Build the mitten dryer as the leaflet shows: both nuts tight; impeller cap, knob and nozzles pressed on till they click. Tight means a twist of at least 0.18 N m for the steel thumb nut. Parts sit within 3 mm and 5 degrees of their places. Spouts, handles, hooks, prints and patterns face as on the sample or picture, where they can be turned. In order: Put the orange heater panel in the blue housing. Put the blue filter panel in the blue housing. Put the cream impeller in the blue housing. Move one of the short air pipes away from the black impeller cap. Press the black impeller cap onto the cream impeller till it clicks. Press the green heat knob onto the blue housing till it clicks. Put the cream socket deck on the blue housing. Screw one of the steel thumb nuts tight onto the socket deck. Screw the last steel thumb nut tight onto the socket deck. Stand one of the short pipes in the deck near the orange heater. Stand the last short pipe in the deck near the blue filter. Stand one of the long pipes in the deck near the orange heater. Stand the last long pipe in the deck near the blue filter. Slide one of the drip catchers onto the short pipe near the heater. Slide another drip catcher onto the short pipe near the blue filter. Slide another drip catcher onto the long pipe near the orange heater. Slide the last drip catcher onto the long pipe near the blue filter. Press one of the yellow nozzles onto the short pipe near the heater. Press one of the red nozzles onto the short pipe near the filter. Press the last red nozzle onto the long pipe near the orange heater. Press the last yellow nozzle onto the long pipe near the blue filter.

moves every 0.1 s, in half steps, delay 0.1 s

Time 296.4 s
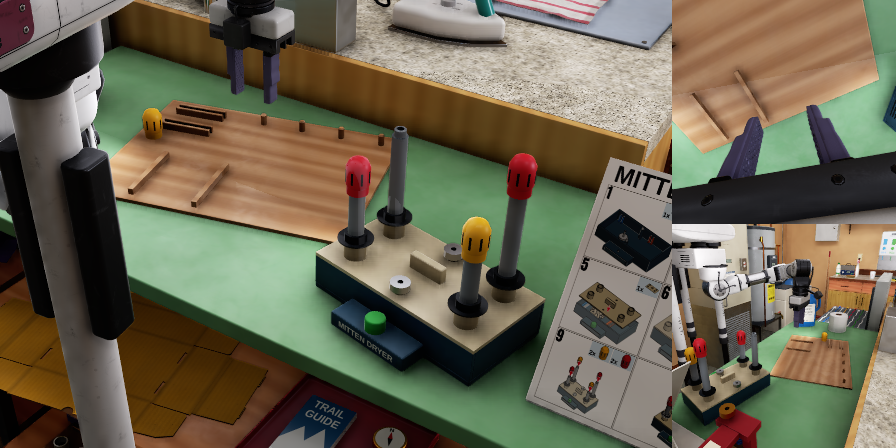C535 R472648550500600499586499449046e385604532

R420528576
R420528576
R420528576
R421528574e475522483
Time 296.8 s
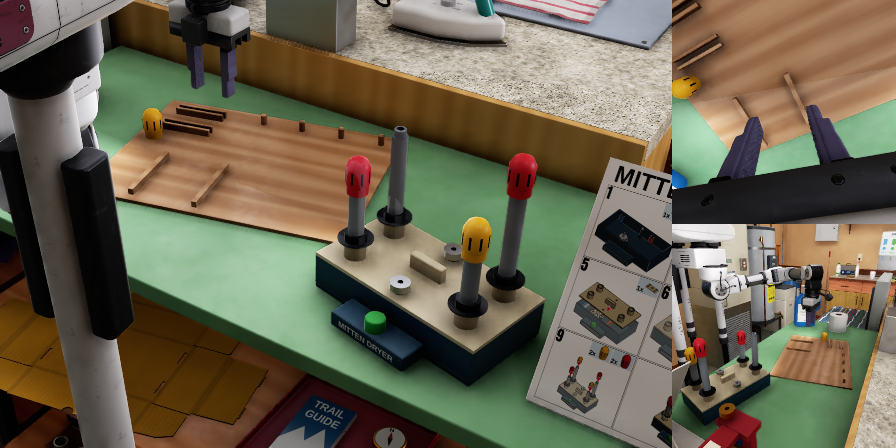C535 R455654566500600499586499449046e375609527

R421530574e478526486
R424532574
R426536571
R432542562
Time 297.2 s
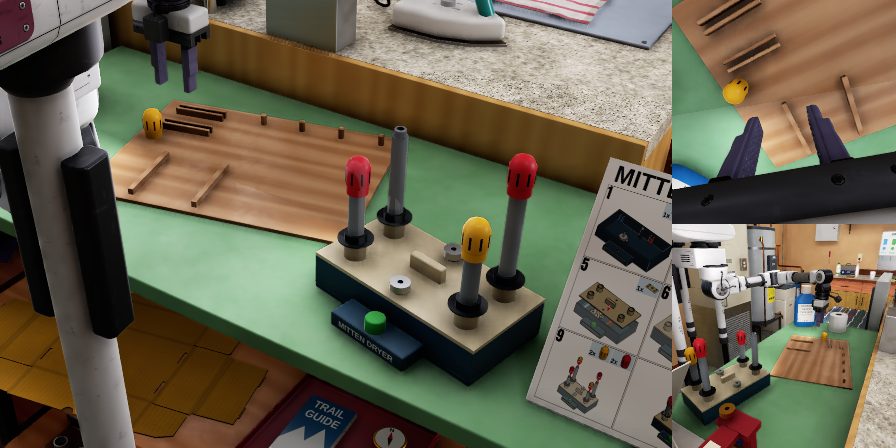C535 R439660582501600499586499449046e371613524

R452538545
R473532527
R489520512501500501500
hold
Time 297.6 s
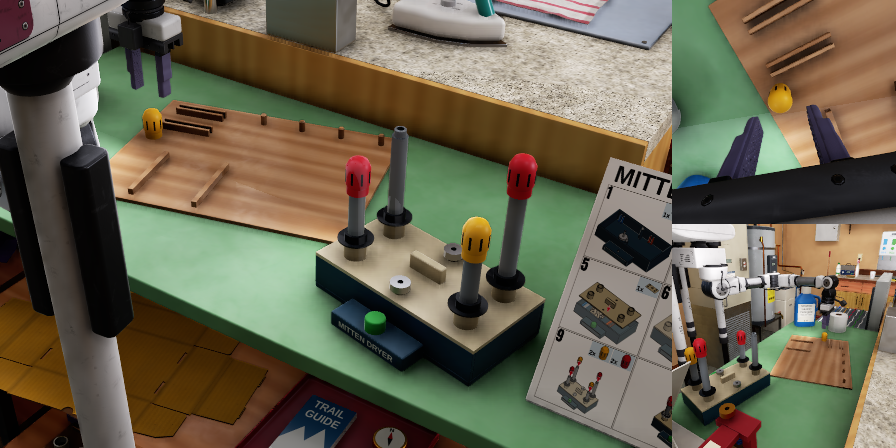C535 R429667592501600499586499450046e370617524

hold
hold
hold
R501514499
R501532499
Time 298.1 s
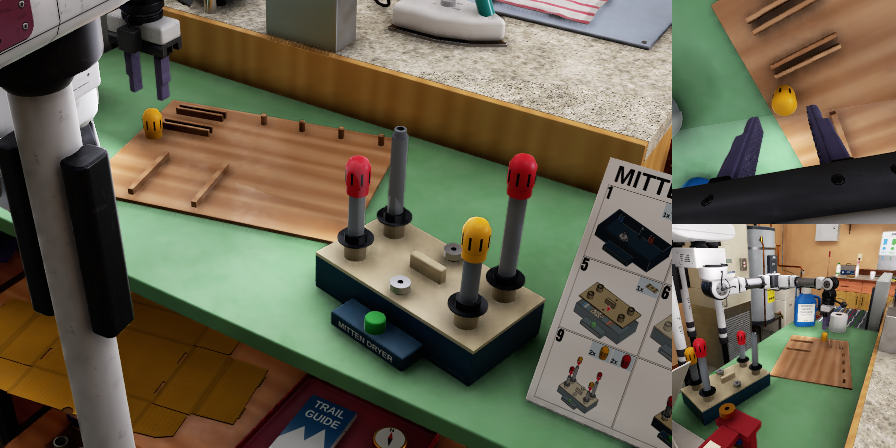C535 R428668592500600499586499450046e370617524

R500552500
R500562500
R500558500
R500544500
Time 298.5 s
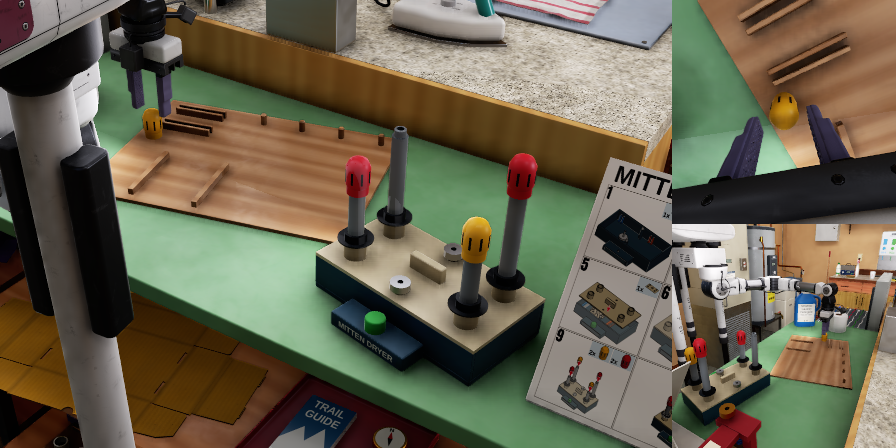C535 R428678592500600499586499450046e370621523

R500524500
hold
hold
hold
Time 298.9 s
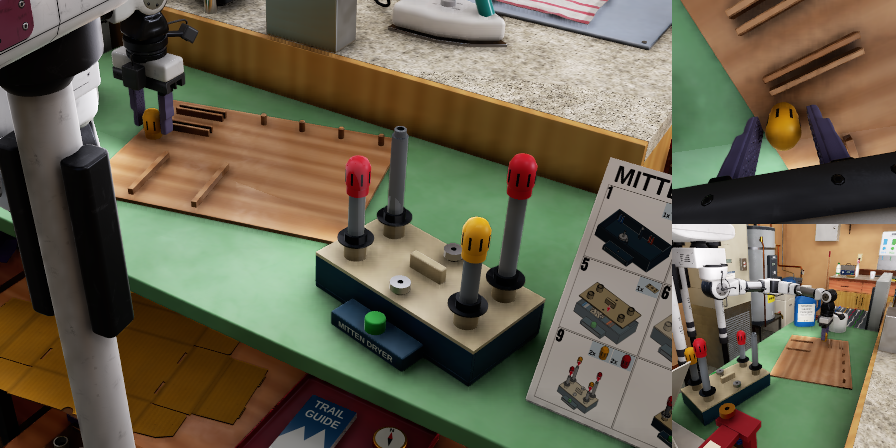C535 R428684592500600499586499450046e370624523

R500500500500500500460
R500500500500500500460
R500500500500500500460
R500500500500500500461
hold
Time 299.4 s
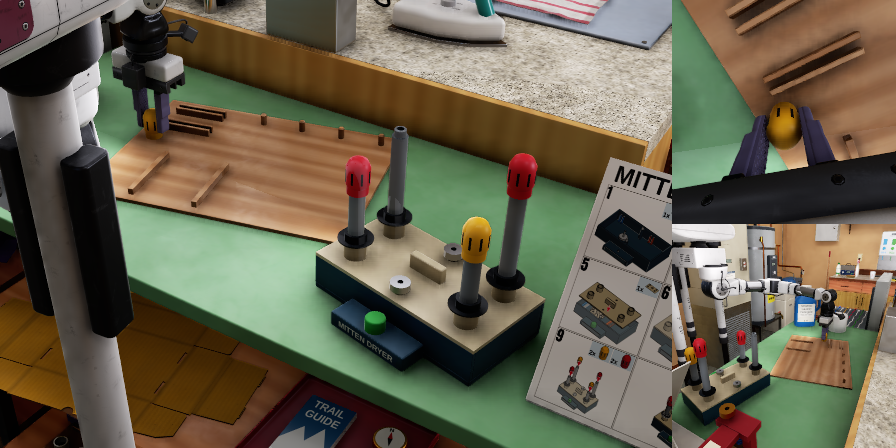C535 R428684592500600499586499450030e370624523

hold
R501492499
R504476498
R518460486
R539448465
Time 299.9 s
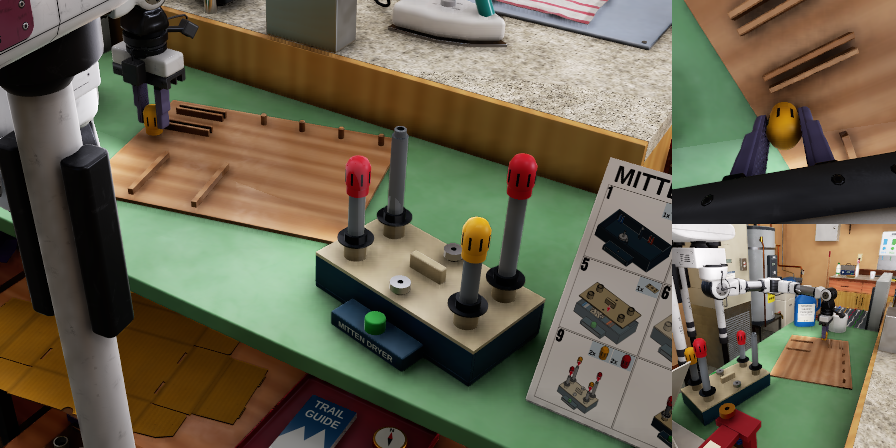C535 R429681592500600499586499450030e370623523

R556444448
R566446438e506484505
R572452433e510486509
R575454430
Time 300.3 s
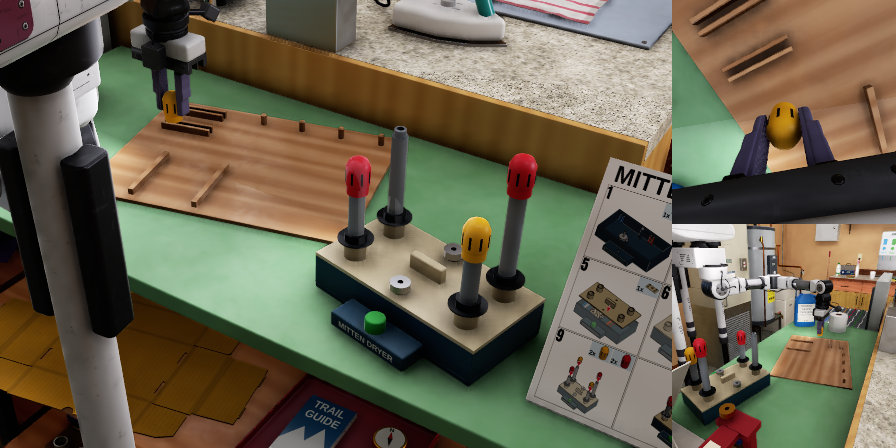C535 R441670581500600500586500450030e371618524

R577454432
R575456430
R575456430
R575456430
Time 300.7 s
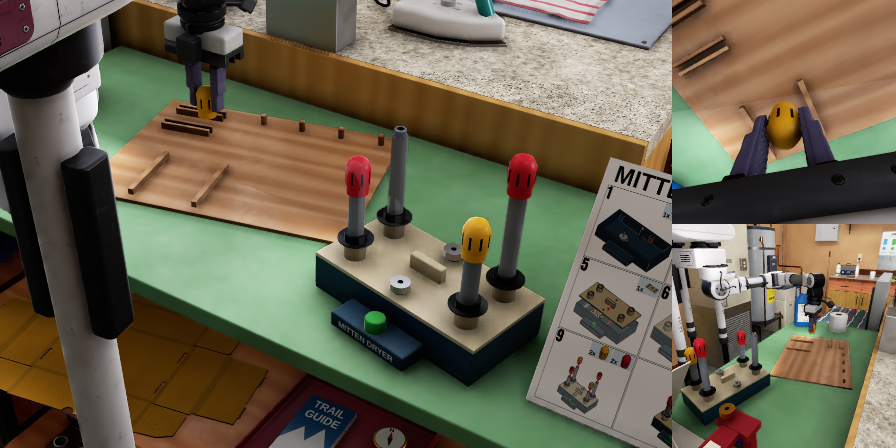C535 R456660566499600499586500450030e375614527

R575456430
R575458430
R575456433
R575456433
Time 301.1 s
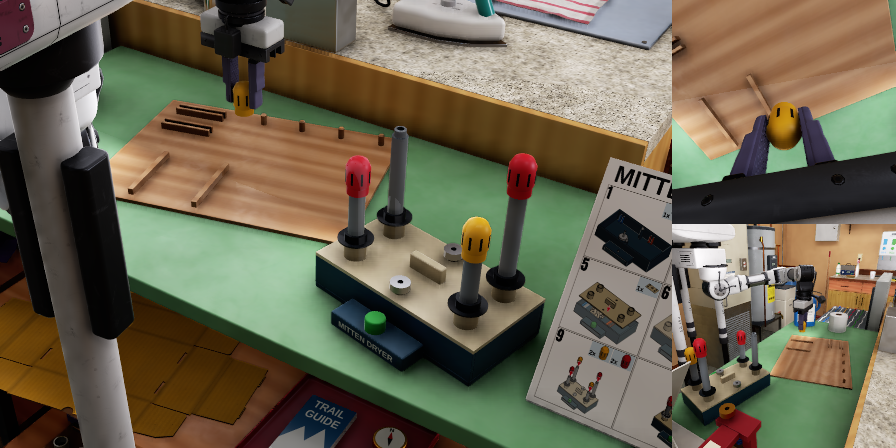C535 R472651551499600499586500449030e383608532

R575456430
R575458430
R575456430
R575458430e579470516
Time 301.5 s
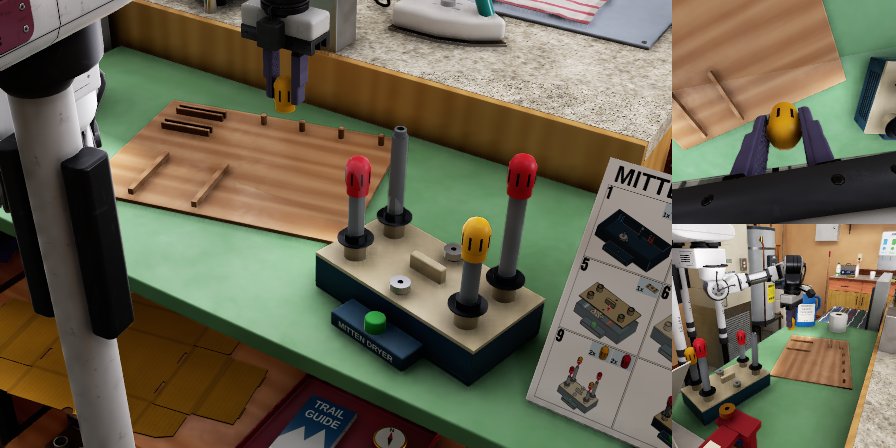C535 R487642537499600499586501449030e397600537

R575456430
R575456430
R575458430
R575460430
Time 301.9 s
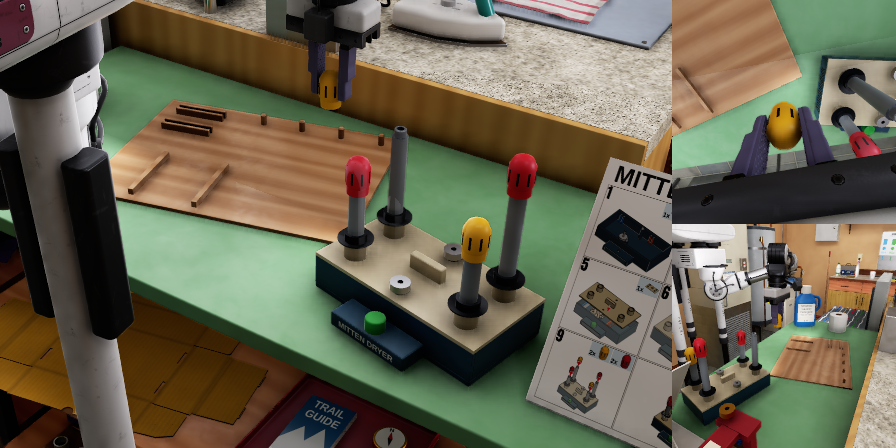C535 R503633522499600499586501449030e414593539

R574462432
R572468433
R562482442
R544500459
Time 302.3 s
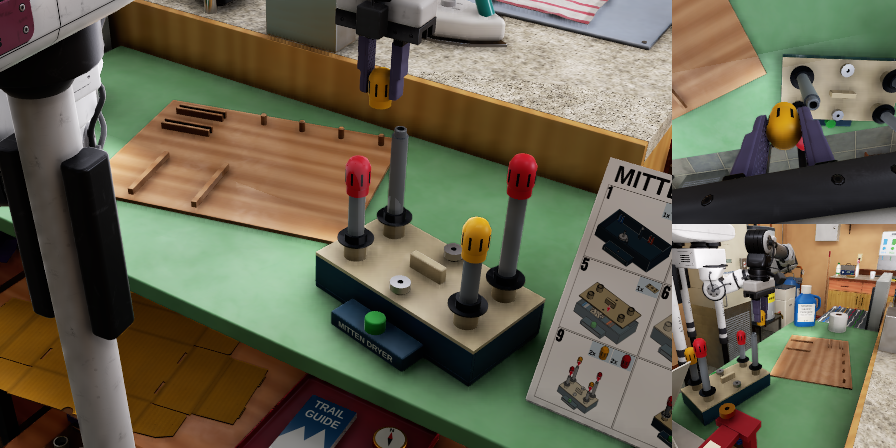C535 R518626508499600499586501449030e432585537

R524508479
hold
R501502499
hold
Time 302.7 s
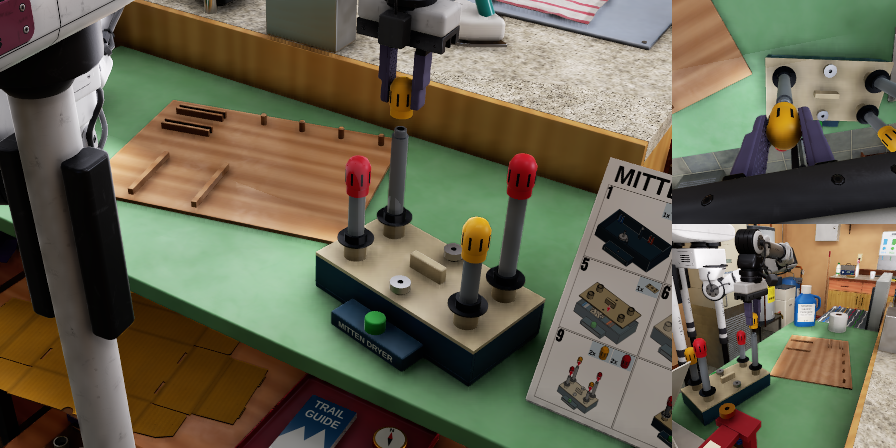C535 R522627504499600499586500449030e439584536

hold
R501512501
R501524501
R501528501
R501524501
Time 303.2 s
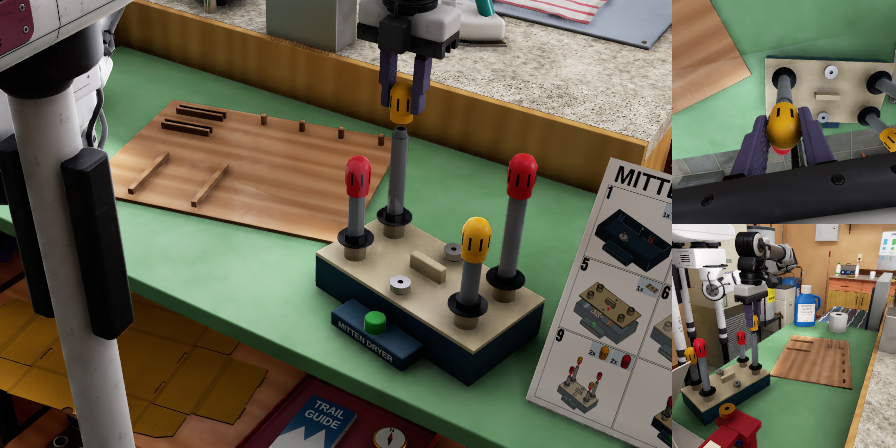C535 R522629504499600499586501449030e440585536

R500522500
R499522499e500516506
R499528499
R499532499
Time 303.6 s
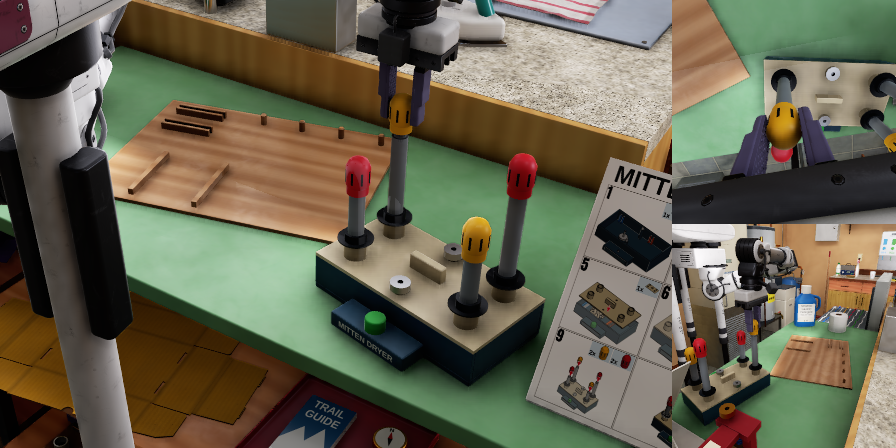C535 R522633504499600499586500449030e440587537

R497536500
R499542501
R500536503
hold
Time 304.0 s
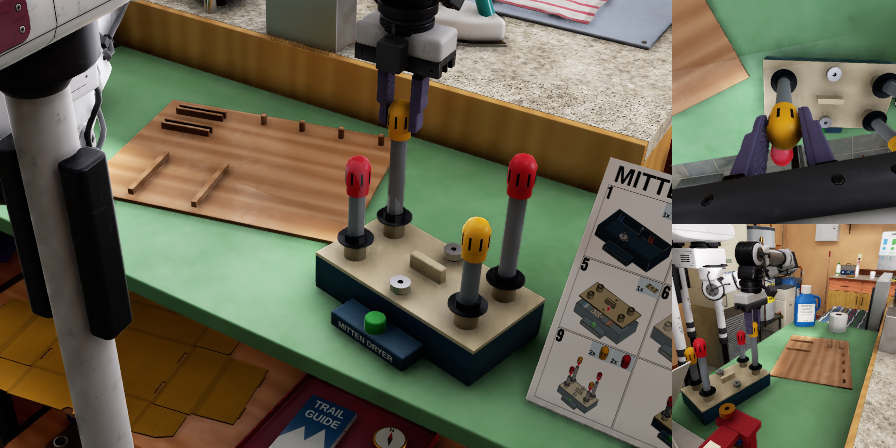C535 R522634504500600500586500449030e439588538

hold
R500518503
R500504503
R501500501
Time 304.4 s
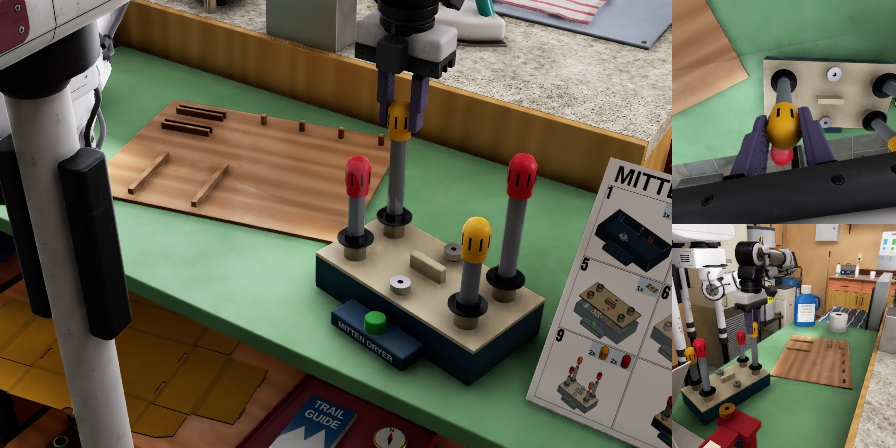C535 R522634504500600500586500449030e439588537

hold
hold
R500500500501500501526
hold
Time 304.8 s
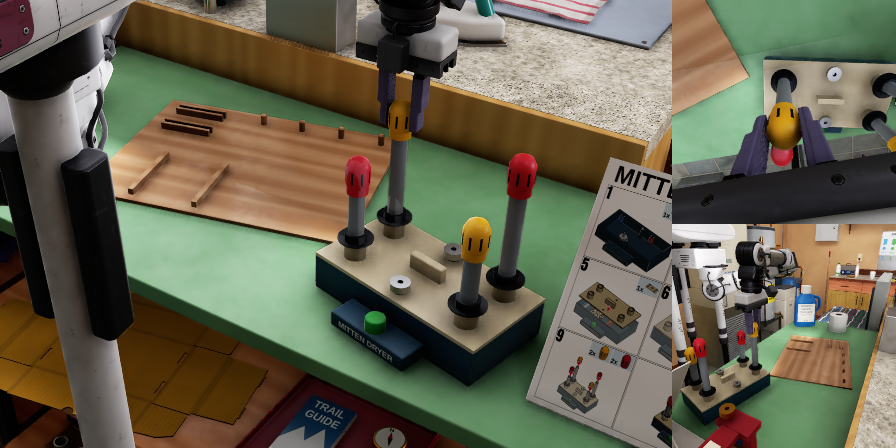C535 R522634504499600499586500449030e439587537

R499500501500500500500
R499500501
hold
hold
